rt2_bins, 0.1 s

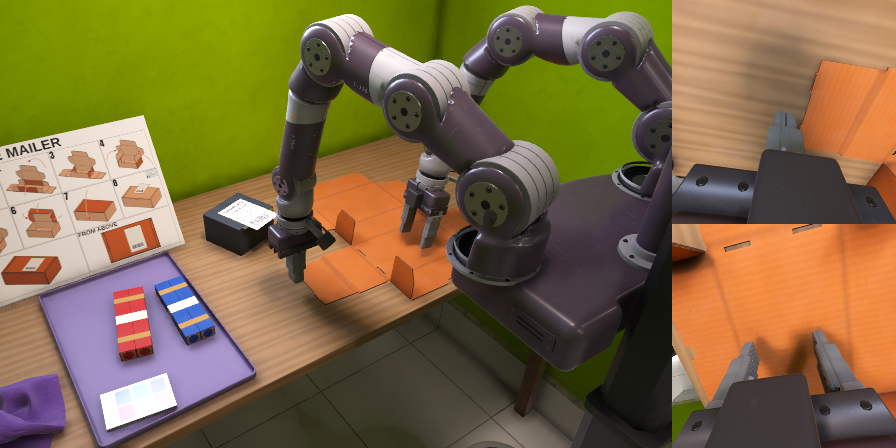R 439 -13 39, -1 20 -98, 100 -2 -2, 64. L 443 296 50, 0 0 -100, 1 -100 0, 0. Base. Camera -356 730 790, 69 -46 -56, -54 -84 2

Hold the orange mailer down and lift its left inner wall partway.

0 128 130 123 129 127 129 82 128 128 128 128 128 128 241 128 128 128
